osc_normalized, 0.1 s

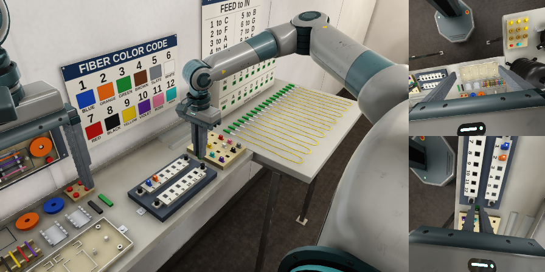R 577 -215 74, -1 0 -100, 100 2 -1, 11. L 454 260 316, 0 0 -100, 0 100 0, 128. Base. Camera 98 319 627, 54 -63 -56, -76 -65 0

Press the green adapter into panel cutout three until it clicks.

[0.049, 0.138, 0.000, 0.000, 0.000, 0.000, 0.99, 0.000, 0.000, 0.000, 0.000, 0.000, 0.000, -1.00, 0.000, 0.000, 0.000]
